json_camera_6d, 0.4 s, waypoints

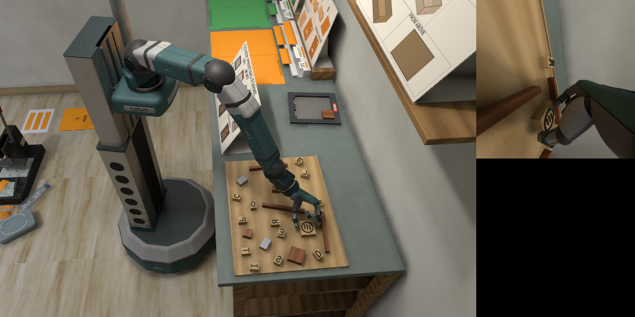R 243 227 1279, 5 98 19, 100 -7 6, 40, tips 15 9 124, 15 85 126, 6 44 74. Base. Camera 1172, 0 -63 -77
{"arm": {"position": [0.243, 0.227, 1.279], "rotation": [-0.077, -0.190, 0.979, 0.996, -0.068, 0.065], "gripper": 0.040, "thumb": [0.015, 0.009, 0.124], "index": [0.015, 0.085, 0.126], "middle": [0.006, 0.044, 0.074]}, "base": [0.000, 0.000, 0.000]}

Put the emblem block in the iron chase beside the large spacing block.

{"arm": {"position": [0.244, 0.240, 1.282], "rotation": [-0.073, -0.180, 0.981, 0.996, -0.070, 0.061], "gripper": 0.041, "thumb": [0.015, 0.009, 0.124], "index": [0.015, 0.084, 0.126], "middle": [0.006, 0.044, 0.074]}, "base": [0.000, 0.000, 0.000]}
